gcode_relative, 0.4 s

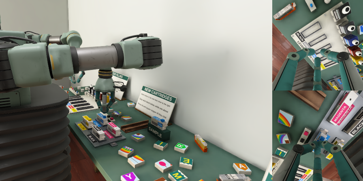R 405 3 72, -1 0 -100, -100 -2 1, 0, tips 0 -6 147, 5 3 147, -6 3 146. L 396 383 129, 0 0 -100, 100 -2 0, 17, tips 0 16 147, 14 -8 147, -14 -9 146. Base. Camera 42 -746 390, 56 79 -26, 82 -56 5

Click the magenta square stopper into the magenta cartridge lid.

T1 G91 G1 X26.2 Y5.0 Z-15.4 A0.0 B0.1 C-0.9 S26.4
T1 M100 (thumb) 0.0 -34.0 12.0
T1 M100 (index) 35.4 20.7 18.6
T1 M100 (middle) -35.3 20.0 17.8
T2 G91 G1 X0.0 Y0.0 Z0.0 A0.0 B0.0 C0.0 S17.1
